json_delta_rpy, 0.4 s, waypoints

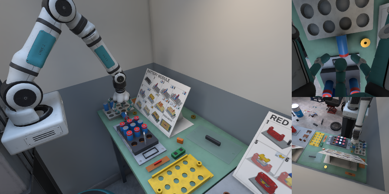R 483 158 77, -1 17 -99, 48 -86 -15, 100, tips 0 -118 127, 116 -38 126, 20 28 147, 13 -17 93, -33 -11 146. Base. Camera 234 -721 656, 38 78 -49, 87 -48 -10

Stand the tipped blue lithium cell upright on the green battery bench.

{"arm": {"position": {"x": 4.9, "y": 26.4, "z": -17.0}, "rotation": {"roll": 1.7, "pitch": -1.9, "yaw": 8.4}, "thumb": {"thumb_x": 0.0, "thumb_y": -0.1, "thumb_z": -0.1}, "index": {"index_x": -0.1, "index_y": 0.0, "index_z": 0.1}, "middle": {"middle_x": 0.0, "middle_y": 0.1, "middle_z": 0.0}, "ring": {"ring_x": 0.0, "ring_y": 0.1, "ring_z": -0.1}, "little": {"little_x": 0.0, "little_y": -0.1, "little_z": -0.2}}}
